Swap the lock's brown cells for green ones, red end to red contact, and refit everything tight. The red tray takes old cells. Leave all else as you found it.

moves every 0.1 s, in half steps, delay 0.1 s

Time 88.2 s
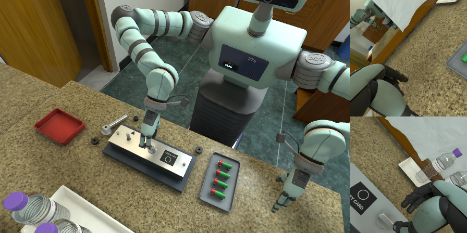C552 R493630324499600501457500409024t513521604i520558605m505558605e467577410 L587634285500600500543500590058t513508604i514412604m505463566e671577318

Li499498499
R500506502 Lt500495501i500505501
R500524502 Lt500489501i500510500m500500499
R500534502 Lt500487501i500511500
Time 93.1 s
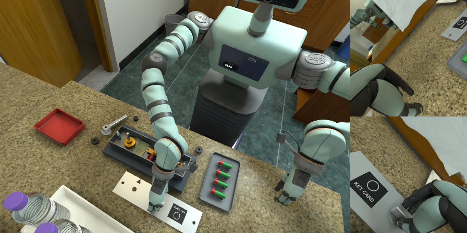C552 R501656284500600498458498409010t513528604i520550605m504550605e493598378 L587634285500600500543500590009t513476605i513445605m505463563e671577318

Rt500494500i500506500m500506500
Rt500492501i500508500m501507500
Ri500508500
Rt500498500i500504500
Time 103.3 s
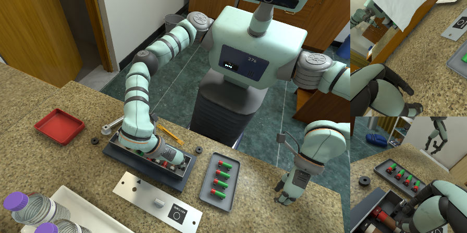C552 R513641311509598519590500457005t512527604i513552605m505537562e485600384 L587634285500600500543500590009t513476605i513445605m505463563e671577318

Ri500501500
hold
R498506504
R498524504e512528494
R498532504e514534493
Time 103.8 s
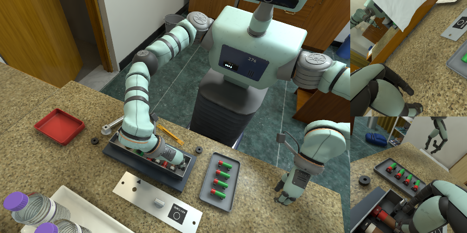C552 R513641311509598519590500457007t512526604i513553606m505537562e485600384 L587634285500600500543500590009t513476605i513445605m505463563e671577318

R498530504
R500524504
R500522504
R500516504
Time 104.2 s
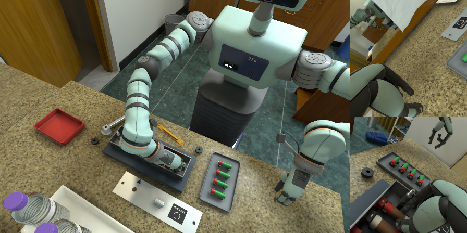C552 R513648311509598519590500457007t512526604i513553606m505537562e487606384 L587634285500600500543500590009t513476605i513445605m505463563e671577318

hold
hold
Rt500498501i501495500
hold
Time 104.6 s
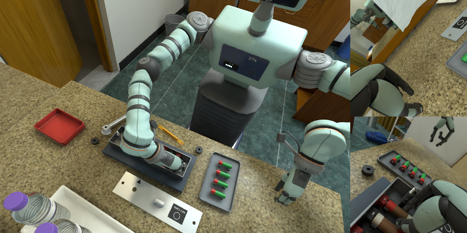C552 R513650311509598519590500457005t513527604i513552605m505537562e487607383 L587634285500600500543500590009t513476605i513445605m505463563e671577318

Ri501494500
Rt500506499i501493498
Rt502519493i503482492m500500498
Rt503530486i505472484m500500497
Rt503531484i506470482
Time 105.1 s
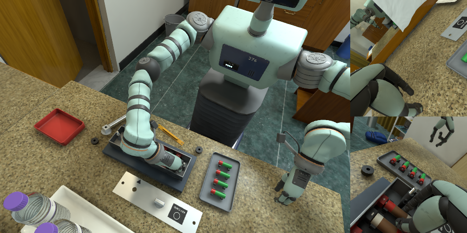C552 R513650311509598519590500457003t513527604i514549606m505537562e487607383 L587634285500600500543500590009t513476605i513445605m505463563e671577318

Ri506470482m500500497
hold
R498496504m500500497
R498490504
R500484504
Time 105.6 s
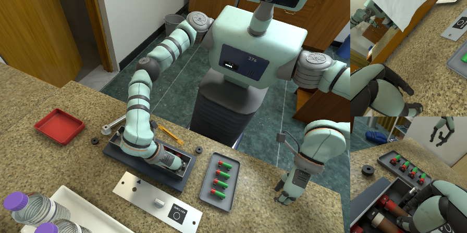C552 R513650311509598519590500457001t513529604i513549605m505537558e487607383 L587634285500600500543500590009t513476605i513445605m505463563e671577318

R500476504m500500498
R500470504
R500468504
R500472504t504527487i506472485m500500498
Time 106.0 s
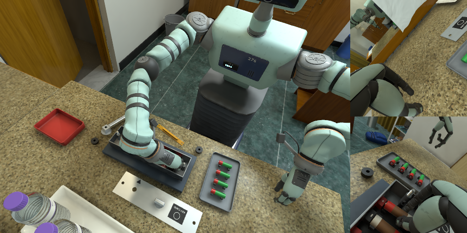C552 R512647311509598519590500457001t513529604i513549605m505537555e486605384 L587634285500600500543500590009t513476605i513445605m505463563e671577318

R500480504t503520492i504479490m500500498
R500488504t502513495i503485494m500500498
Rm500501498
Rm500501499
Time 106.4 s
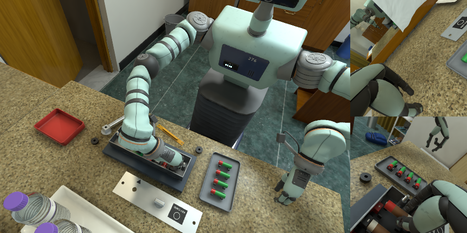C552 R512643311509598519590500457002t513528604i514549605m505537553e486603384 L587634285500600500543500590009t513476605i513445605m505463563e671577318

hold
hold
hold
hold
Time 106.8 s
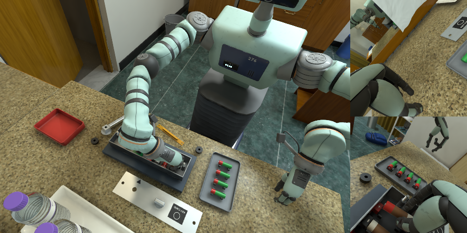C552 R512643311509598519590500457003t513528604i515549605m505538552e486603384 L587634285500600500543500590009t513476605i513445605m505463563e671577318

hold
R486480505500508500500t502512497i500488496
R464464509500520500500t502510497i500490496
R430466511500532500500t502509498i500491497
R399476516500542500500t502508498i501492498
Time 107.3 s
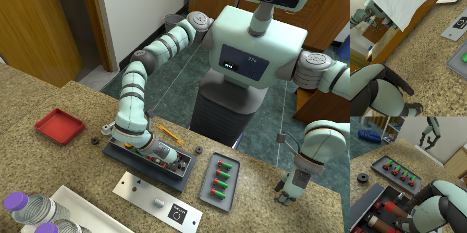C552 R507638312510598518585500448004t513528604i514549605m505538552e483601386 L587634285500600500543500590009t513476605i513445605m505463563e671577318

R385486522500546500500i501493498
R383492526500546500500t501507498m500500501
R385498530500546500500i501494498e464492547
R387502534500546502500
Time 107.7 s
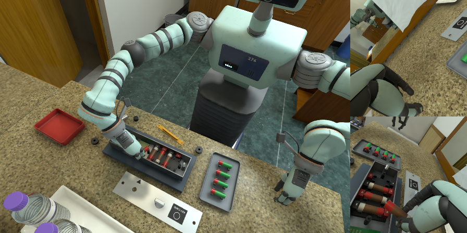C552 R481636316517598513562500421004t514527604i514550606m505538553e473600397 L587634285500600500543500590009t513476605i513445605m505463563e671577318

R387504538502548502500t501506498i500494498m500499501
R388506544502548500500
R392508548500546502500m500500501
R394510552500546502500m500500501
